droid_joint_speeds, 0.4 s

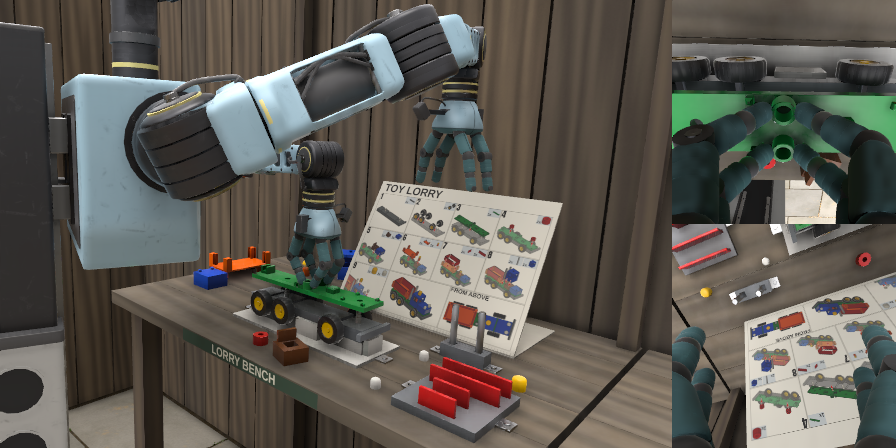R joints 117 14 -105 57 -64 98 132, 562 -95 306, 0 0 -100, 0 100 0, 112, tips 19 -66 131, 19 66 131, -19 66 131, -19 -66 131. L joints 79 31 -85 116 -99 94 13, 375 52 108, 0 0 -100, 32 -95 0, 14, tips 19 15 131, 19 -16 131, -19 -16 131, -19 15 131. Torso joints 652. Base. Camera -83 -817 389, 49 85 -18, 87 -49 4

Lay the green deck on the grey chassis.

[0.00, 0.00, 0.00, 0.00, 0.00, 0.00, 0.00, 0.00, 0.000, 0.000, 0.000, 0.000, 0.000, 0.000, 0.000, 0.000, 0.000, 0.000, 0.000, 0.000, -0.02, 0.01, -0.02, -0.01, -0.03, -0.03, -0.03, 1.00, 0.000, 0.000, 0.000, 0.000, 0.000, 0.000, 0.000, 0.000, 0.000, 0.000, 0.000, 0.000, 0.000, 0.000, 0.000, 0.000]
